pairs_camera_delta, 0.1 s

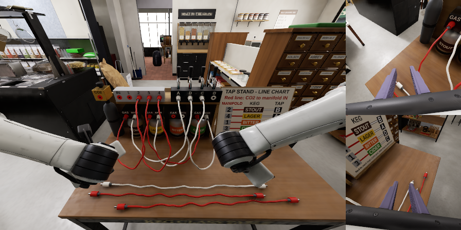R 284 176 407, 64 40 66, 36 60 -72, 33. L -271 173 435, -48 32 82, 67 -47 58, 40. Base. Head 0 35. Camera 533, 0 -82 -57

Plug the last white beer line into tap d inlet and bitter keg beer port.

R: position x=+33 y=+37 z=+17 rotation rx=-2.5 ry=+5.5 rz=+2.6 | L: position x=+5 y=+43 z=+1 rotation rx=-1.0 ry=-6.9 rz=-2.4 | base forward=+0 left=+0 turn_left=+0.0
